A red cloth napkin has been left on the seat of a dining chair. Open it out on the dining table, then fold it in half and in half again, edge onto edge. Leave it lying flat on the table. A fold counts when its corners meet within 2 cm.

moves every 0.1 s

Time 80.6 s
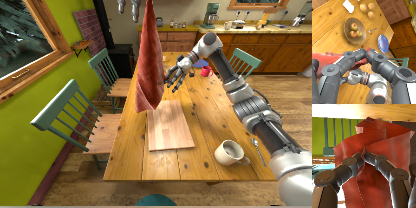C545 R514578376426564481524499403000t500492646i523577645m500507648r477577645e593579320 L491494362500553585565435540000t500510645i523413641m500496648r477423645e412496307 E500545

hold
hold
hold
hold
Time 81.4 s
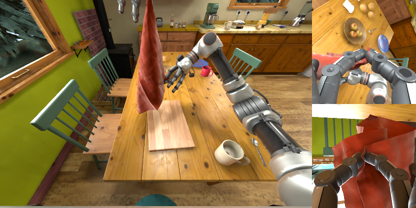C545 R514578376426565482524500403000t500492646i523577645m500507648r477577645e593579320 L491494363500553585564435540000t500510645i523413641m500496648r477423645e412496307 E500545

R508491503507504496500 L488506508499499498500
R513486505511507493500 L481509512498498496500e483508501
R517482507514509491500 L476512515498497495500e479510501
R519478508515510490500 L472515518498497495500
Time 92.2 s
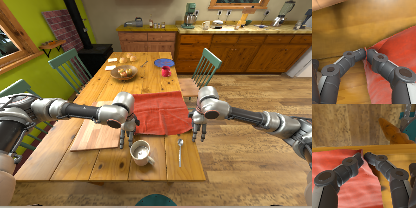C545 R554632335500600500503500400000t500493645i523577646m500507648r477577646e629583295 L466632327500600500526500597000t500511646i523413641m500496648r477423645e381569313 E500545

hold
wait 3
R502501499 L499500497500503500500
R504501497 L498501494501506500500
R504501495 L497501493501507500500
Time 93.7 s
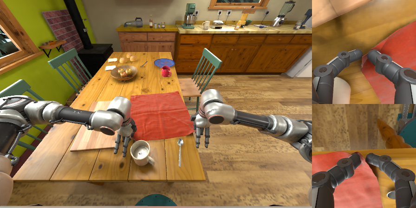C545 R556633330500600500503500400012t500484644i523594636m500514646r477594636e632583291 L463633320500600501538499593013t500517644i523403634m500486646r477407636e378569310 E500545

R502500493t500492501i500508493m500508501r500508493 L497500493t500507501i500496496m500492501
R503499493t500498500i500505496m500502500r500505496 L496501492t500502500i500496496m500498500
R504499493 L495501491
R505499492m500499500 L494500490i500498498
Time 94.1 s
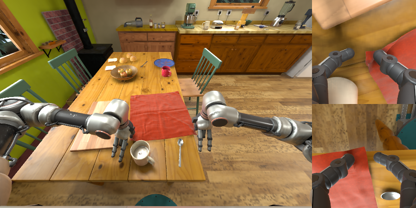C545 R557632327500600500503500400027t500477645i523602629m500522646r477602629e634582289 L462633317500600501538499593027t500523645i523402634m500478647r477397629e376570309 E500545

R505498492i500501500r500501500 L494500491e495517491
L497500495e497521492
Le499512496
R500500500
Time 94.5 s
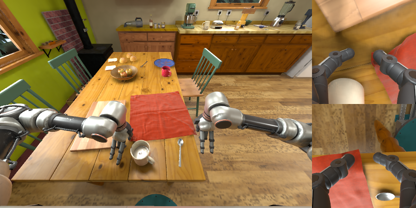C545 R559632325500600500503500400026t500477645i523603629m500521646r477603629e635581287 L460633314500600501538499593027t500523645i523404635m500478647r477397629e374575306 E500545

L500500500
hold
hold
R500497501 L504495501500501500500e509540492
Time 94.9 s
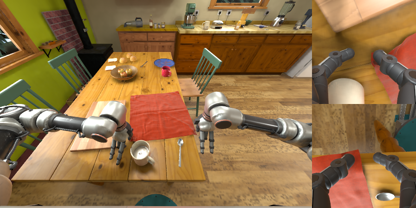C545 R559632325500600500503500400026t500477645i523603629m500521646r477603629e635581287 L460632315500600501538499592027t500523645i523404635m500478647r477397629e374575306 E500545

R500493501 L502490502e517573480
R500491501 L498490502e522571477
R500488503 L497488503500497501500e518540488
R500484505500501500500 L497484507500495501500e507504503
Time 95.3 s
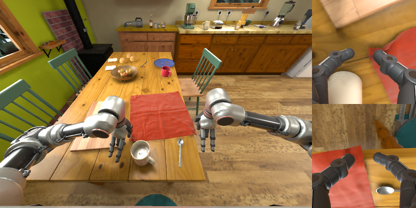C545 R559627326500600500503500400026t500477645i523603629m500521646r477603629e635580288 L460627316500600500536500593026t500523645i523404635m500478647r477397629e381600299 E500545

R499482509500502500500 L498482511500492501500e498481512
R498482512500504500500 L498482514500490500500e495473514
R497485511500504500500 L498484513499491500500e494476511
R498488509500503500500 L498489509499493500500e496481507
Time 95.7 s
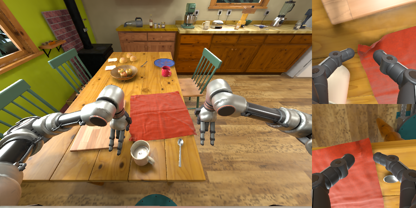C545 R558620330500600500498500400026t500477645i523603629m500521646r477603629e634576292 L459620321500600500525500597026t500523645i523404635m500478647r477397629e380591304 E500545

R499493506500502500500 L499494505500496500500e497488504
hold
hold
hold
R500499510501502501500 L498499511500496499500e497491501
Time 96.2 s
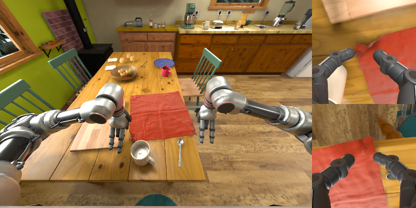C545 R558619332500600500496500400026t500477645i523603629m500521646r477603629e633576293 L459619322500600500522500598026t500523645i523404635m500478647r477397629e379588305 E500545

R499499521501505503500 L497499523500492499500e494481504
R497499534501507506500 L496499536500488498500e493472506
R496498545501509507500 L495498545501485497500e494469507
R497497550502510508500 L494496551501482496500e498478506
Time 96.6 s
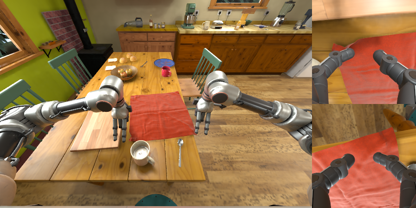C545 R556618346493600502486500401026t500477645i523603629m500521646r477603629e630576296 L457618336503600500505500600026t500523645i523404635m500478647r477397629e377577307 E500545

R496497551502511508500 L493497553501481496500
R496498552503511508500 L493498553501481496500
R496499553503511509500t500497500m500503500 L494499553501481496500t500502500m500499500
R496500552504511509500t500496500m500504500 L494501553502481496500
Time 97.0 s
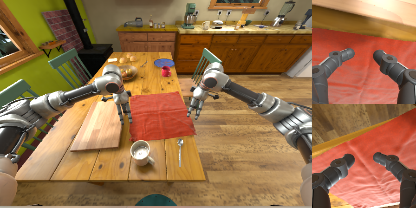C545 R555617368481598506470500405027t500477645i523603629m500522646r477603629e623578303 L455617360508600501476501597027t500523645i523404635m500478647r477397629e380575311 E500545

R496502552504512508500m500504500 L494502553503481496500
R495503552505512508500 L493503553503480496500m500499500
R495504552506512509500 L493505553504480496500
R495505551507513509500 L493507552504480496500
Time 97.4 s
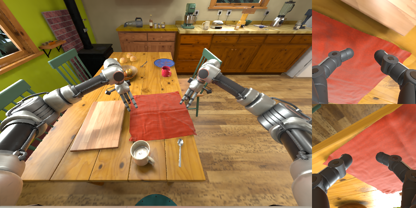C545 R552619391470594516454500411034t500473645i523603629m500525646r477603629e613579310 L452619383513599508448500586029t500525645i523404635m500477647r477397629e388575315 E500545

R495506550507513509500 L493508551504480496500
R495506547506511508500 L494508548504481496500
R495505541505510507500 L495507542504484497500
R497504529504507505500 L496505530504488498500
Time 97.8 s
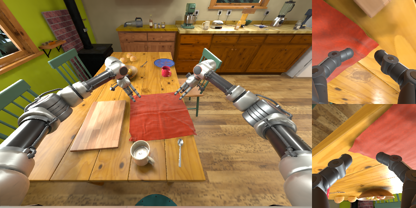C545 R550621411463589528440500420034t500473645i523603629m500525646r477603629e602581315 L449622404515598515427501568030t500525645i523404635m500477647r477397629e399575320 E500545

R498502517503504503500 L498503517503493499500
R499500508 L499501507501497500500
R499500502501501500500 L500501502
hold
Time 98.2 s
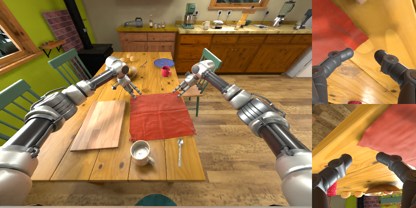C545 R549621416461587531437500422034t500473645i523603629m500525646r477603629e599581317 L448622409515597518423500563030t500525645i523404635m500477647r477397629e402575322 E500545

hold
hold
hold
L501500501
L501499501
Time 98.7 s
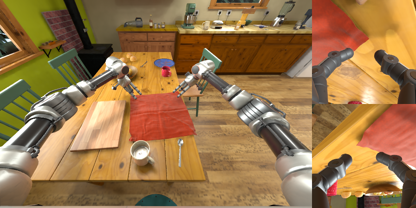C545 R549622416461587531437500423034t500473645i523603629m500525646r477603629e599581317 L448623409515597518423500563030t500525645i523404635m500477647r477397629e402575322 E500545

hold
hold
hold
R500505506497500499500 L504505498498500500500
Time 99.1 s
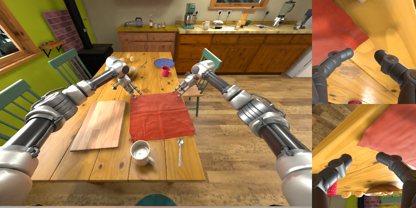C545 R550622417462587531437500423034t500473645i523603629m500525646r477603629e599581317 L449623409515597518423500563030t500525645i523404635m500477647r477397629e402575322 E500545

R499510511494500498500 L508510496496500501500
R497513514493500498500 L508514496495500501500
R497514513493500497500 L507514497496499501500
R496513510495500498500 L505513499
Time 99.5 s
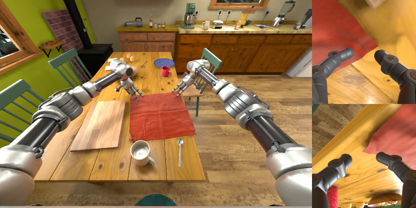C545 R549627421464590522437494423034t500473645i523603629m500525646r477603629e585575323 L452628407514598512422503563030t500525645i523404635m500477647r477397629e406577323 E500545

R495513506 L503512500499500500500e504501501
R495513504 L502511500
R496512504 L502509501
L501506501
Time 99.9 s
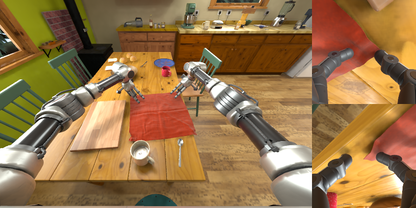C545 R547633423464591521437493423034t500473645i523603629m500525646r477603629e574573326 L453633407514598511422504563030t500525645i523404635m500477647r477397629e408577323 E500545

R499502500
hold
hold
R499500501
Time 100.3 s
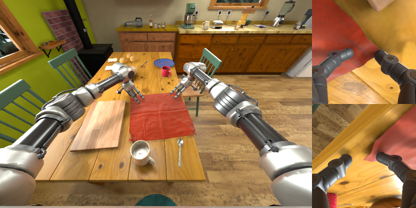C545 R547633424464591521437493423034t500473645i523603629m500525646r477603629e574574326 L453633407514598511422503563030t500525645i523404635m500477647r477397629e408578323 E500545

R496503503 L501502501
R493504504 L503504501
R494504502 L502504501
hold
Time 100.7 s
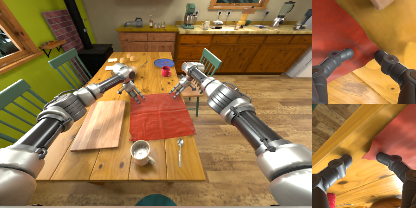C545 R545634425465591521437494423034t500473644i523603629m500525646r477603629e567571327 L454634408514598512422503563030t500524645i523404635m500477647r477397629e410578324 E500545

Rt500499501
L500503501
R500504500
R499504500t500501501m500497500 L501503500t500498501i500493494m500503500
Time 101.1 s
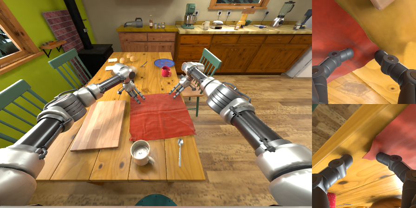C545 R545634425465591522437494423034t500474645i523603629m500525646r477603629e566571327 L454634408514598512422503563029t500524645i523404635m500477647r477397629e410578324 E500545

R498504499t500504500m500495500 L502503500t500496501m500505500
R497504498t500504500 L502503499m500505500
R498504497t500505500m500495500 L503504498t500494500m500505500
R498504496t500505500m500495500 L504504498t500494500m500505500
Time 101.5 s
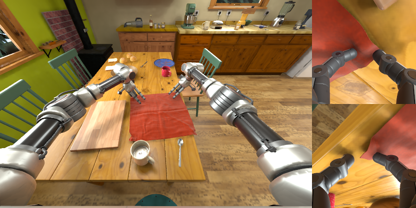C545 R544634424465591522437494423025t500477645i523603629m500520646r477603629e569573327 L454634408513598512422503563021t500521645i523399631m500483647r477397629e409578323 E500545

R498504496t500505500m500495500 L504504498t500494500m500505500
R498504496t500505500m500495500 L503504498t500494500m500505500
R497504497t500505500m500495500 L503504498t500494500m500505500
R498504497t500505500m500495500 L503504497t500494500m500505500
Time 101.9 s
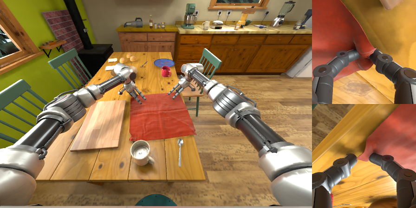C545 R543634423465591522437494423015t500481645i523603629m500514647r477603629e574575326 L456634407513598512422503563010t500516645i523399630m500489647r477397629e409579323 E500545

R498504497t500505500m500495500 L503504497t500494500m500506500
R498504496t500505500m500495500 L503504498t500494500m500506500
R497504496t500505500m500495500 L503504499t500494500m500506500
R498505497t500505500m500495500 Lt500494499m500506499
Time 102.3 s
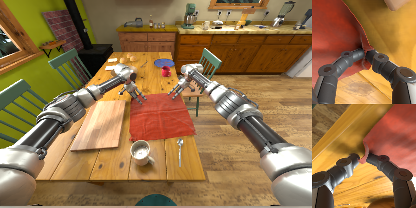C545 R542634422465591522437494423005t500486645i523603629m500508647r477603629e576577325 L456634406513598512422503563000t500511646i523399630m500493648r477397629e409579323 E500545

Rt500505500m500495500 Lt500494499m500507499
Rt500505500m500495500 Lt500497499m500505499
Rt500505500m500495500 Lt500488495i500501500m500518491r500502501
Rt500505500m500495500 Lt500478488i500503503m500532479r500505504
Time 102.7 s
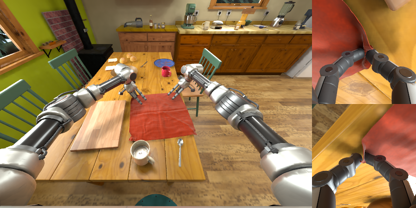C545 R542634422465591522437494423000t500488645i523603629m500505648r477603629e577577325 L456634406513598512422503563000t500511646i523401632m500494648r477399630e409579323 E500545

R499505500t500506499 Lt500470483i500506505m500541469r500506505
Rt500507499 Lt500471483i500506505r500506505
Rt500507497m500489495 Li500506505r500506505
R499504498t500516492i500497503m500474485r500497503 L501503499i500506504r500507505
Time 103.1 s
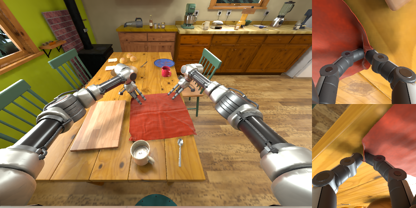C545 R542634422465591522437494423000t500489646i523603629m500505648r477603629e577577325 L457634406513598512422503563000t500511646i523408638m500494648r477406636e409579323 E500545

R500497494499499500500t500525485i500494505m500461472r500494505 L502495493500502500500r500507505
R501488488499498499500t500528483i500494505m500458468r500494505 L502485487500504500500i500503502r500507504
R503477483500497498500t500526485i500494505m500461471r500494505 L503475483500505500500i500505503r500507504
R503472480500496498500t500522488i500494505m500466477r500494505 L503471480499506501500t500473485m500538473r500506503
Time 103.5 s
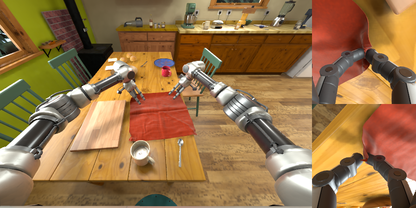C545 R542627416466592520439495421000t500490645i523596635m500504648r477596635e585579322 L458626400514598512426502568000t500511646i523413641m500494648r477414641e404578322 E500545

R504473479499495498500t500524486i500494505m500463474r500494505 L503473478499508501500t500471483m500541470r500506503
R504475477499494498500t500527484i500494504m500460470r500494504 L504476477499511501500i500503501r500505503
R504473471499491496500t500528483m500458468 L504476473499514502500r500505502
R505470465499487494500i500497502r500497502 L504474468499517503500i500503501
